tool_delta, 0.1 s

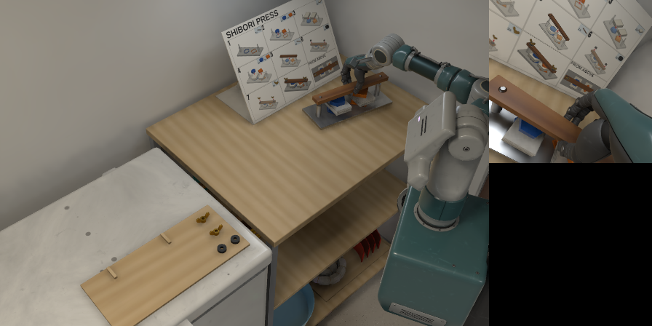R 339 1093 1446, -2 100 1, -46 -2 89, 26, tips 14 26 125, 23 67 126, 6 68 125, -10 43 56, -22 42 51. Base. Camera 1179, 0 70 71, 100 0 0

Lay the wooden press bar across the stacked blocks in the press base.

R500500506500500500485t503524493i499488496m500490496r500500500l500500501 B500500500
